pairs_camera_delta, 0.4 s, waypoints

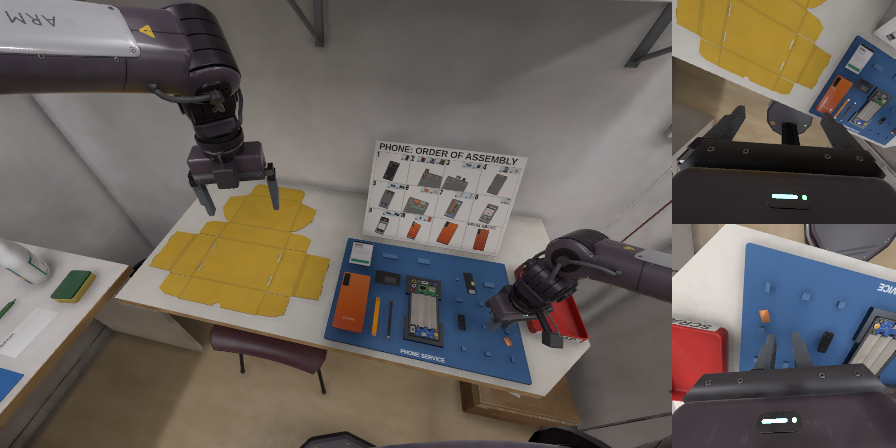R 391 241 661, 0 67 74, -100 7 -6, 22. L -177 -36 525, 0 68 74, 99 -10 9, 110. Base. Camera 702, 0 -68 -74

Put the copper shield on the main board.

R: position x=+31 y=+32 z=-6 rotation rx=+0.0 ry=-2.7 rz=-3.0 | L: position x=-1 y=+0 z=+0 rotation rx=+0.1 ry=+0.0 rz=+0.0 | base forward=+0 left=+0 turn_left=+0.0
